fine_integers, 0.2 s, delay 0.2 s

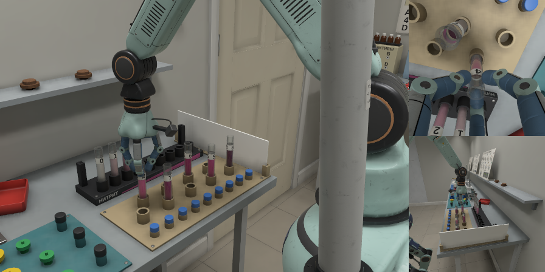R 434 125 109, 0 1 -100, 25 97 0, 17, tips 0 -16 147, 13 8 147, -16 9 147. Base. Camera -225 615 546, 62 -67 -40, -73 -68 1
43383,12512,10914,-4005,-31111,-71,1722,0,-1649,14703,1334,768,14729,-1553,900,14692,0,0,0

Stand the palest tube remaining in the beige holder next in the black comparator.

43373,12505,12210,-4006,-31115,-73,0,0,133,13761,-921,-552,13182,698,-418,13255,-6,-18,1
